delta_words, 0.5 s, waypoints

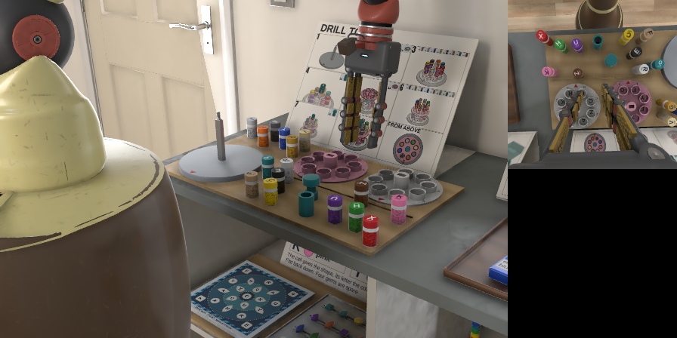R 185 420 1117, -14 98 -14, -72 0 70, 40. Base. Camera 550, -2 40 92, 100 5 0

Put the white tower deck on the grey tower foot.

R right 81 down 46 away 3 tipaway 8 tipright 8
